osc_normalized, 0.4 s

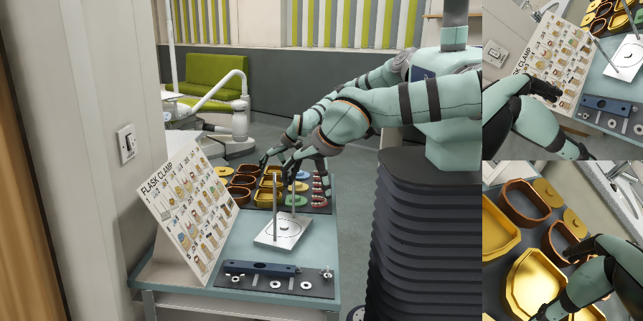R 513 -226 841, -1 0 -100, 99 -11 -1, 81, tips 13 -10 103, 18 89 104, 3 90 105. L 439 401 1057, 0 0 -100, -77 64 0, 81, tips 13 10 103, 18 -89 104, 3 -90 105. Base. Camera 500 1138 1396, 10 -93 -35, -100 -9 -4

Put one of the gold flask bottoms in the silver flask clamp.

[-0.002, 0.003, -0.062, 0.000, 0.000, 0.000, -1.00, 0.000, 0.000, 0.000, 0.000, 0.000, 0.000, 0.000, 0.000, 0.000, 0.000, 0.000, 0.000, 0.000, 0.000, 0.000, -1.00, 0.000, 0.000, 0.000, 0.000, 0.000, 0.000, 0.000, 0.000, 0.000, 0.000, 0.000, 0.000]
